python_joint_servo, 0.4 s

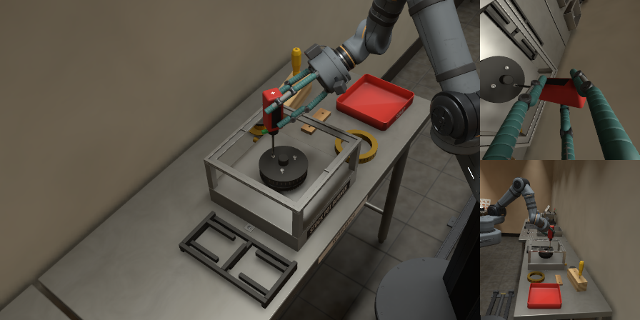R joints -28 98 39 122 61 74 -119, 556 -137 291, 83 29 -47, 22 61 76, 60. Torso joints 860. Base. Camera 609 791 1087, 3 -69 -72, -100 3 -7
arm.servo_j([-0.496, 1.702, 0.684, 2.126, 1.067, 1.292, -2.082])
arm.gripper.move(0.060)
torso.move(0.860)
base.move(0.000, 0.000, 0.000)

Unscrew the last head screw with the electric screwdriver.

arm.servo_j([-0.500, 1.691, 0.699, 2.118, 1.081, 1.270, -2.083])
arm.gripper.move(0.039)
torso.move(0.859)
